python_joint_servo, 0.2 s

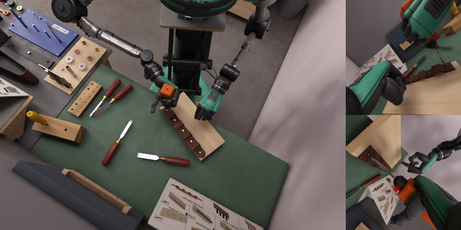R joints 38 62 -76 130 -32 -32 -7, 450 -82 995, 99 -2 -14, -1 98 -21, 22, tips 16 -9 123, 14 29 90, 5 26 82, -8 24 80, -18 28 83. L joints -9 19 -22 122 16 -37 -3, 434 41 918, 43 -26 -86, -74 45 -50, 0, tips 21 -44 81, 18 -48 124, 6 -44 74, -10 -40 66, -22 -39 60. Torso joints 341. Base. Camera 718 -75 1732, -33 2 -94, -6 100 4
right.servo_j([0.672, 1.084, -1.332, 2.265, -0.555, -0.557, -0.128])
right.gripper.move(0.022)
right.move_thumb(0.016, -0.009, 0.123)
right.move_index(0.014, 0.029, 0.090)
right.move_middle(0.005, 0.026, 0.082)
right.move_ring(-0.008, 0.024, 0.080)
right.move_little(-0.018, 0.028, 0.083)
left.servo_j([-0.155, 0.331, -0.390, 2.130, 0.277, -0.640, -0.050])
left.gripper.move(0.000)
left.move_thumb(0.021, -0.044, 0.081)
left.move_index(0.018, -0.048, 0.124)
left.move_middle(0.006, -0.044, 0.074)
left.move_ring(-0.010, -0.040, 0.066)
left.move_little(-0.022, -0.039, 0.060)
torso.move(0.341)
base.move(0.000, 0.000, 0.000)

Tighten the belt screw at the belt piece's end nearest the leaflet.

right.servo_j([0.657, 1.077, -1.331, 2.254, -0.579, -0.565, -0.120])
right.gripper.move(0.008)
right.move_thumb(0.015, 0.000, 0.125)
right.move_index(0.009, 0.023, 0.076)
right.move_middle(0.005, 0.025, 0.074)
right.move_ring(-0.008, 0.023, 0.069)
right.move_little(-0.014, 0.025, 0.077)
left.servo_j([-0.150, 0.330, -0.391, 2.126, 0.278, -0.643, -0.050])
left.move_index(0.017, -0.048, 0.124)
left.move_ring(-0.009, -0.040, 0.066)
